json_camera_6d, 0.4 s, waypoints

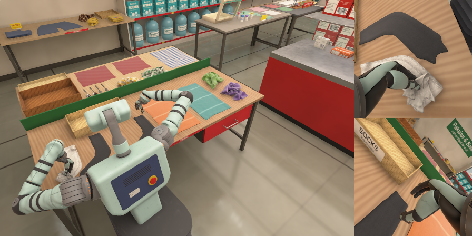R -275 -54 1575, 0 77 64, -65 -49 59, 50, tips 13 8 105, 17 71 105, 4 71 106. L -638 323 1230, -21 97 13, -29 6 -95, 0, tips 12 -35 106, 17 -47 107, 4 -47 106. Base. Camera 1814, 0 -77 -64
{"right": {"position": [-0.275, -0.054, 1.575], "rotation": [-0.763, 0.413, -0.498, -0.647, -0.488, 0.586], "gripper": 0.050, "thumb": [0.013, 0.008, 0.105], "index": [0.017, 0.071, 0.105], "middle": [0.004, 0.071, 0.106]}, "left": {"position": [-0.638, 0.323, 1.230], "rotation": [0.935, 0.233, -0.269, -0.290, 0.062, -0.955], "gripper": 0.000, "thumb": [0.012, -0.035, 0.106], "index": [0.017, -0.047, 0.107], "middle": [0.004, -0.047, 0.106]}, "base": [0.000, 0.000, 0.000]}

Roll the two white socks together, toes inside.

{"right": {"position": [-0.275, -0.054, 1.575], "rotation": [-0.763, 0.413, -0.498, -0.647, -0.488, 0.586], "gripper": 0.050, "thumb": [0.013, 0.008, 0.105], "index": [0.017, 0.070, 0.105], "middle": [0.004, 0.071, 0.106]}, "left": {"position": [-0.637, 0.322, 1.228], "rotation": [0.935, 0.228, -0.273, -0.299, 0.087, -0.950], "gripper": 0.027, "thumb": [0.013, -0.018, 0.104], "index": [0.018, -0.062, 0.106], "middle": [0.003, -0.061, 0.105]}, "base": [0.000, 0.000, 0.000]}
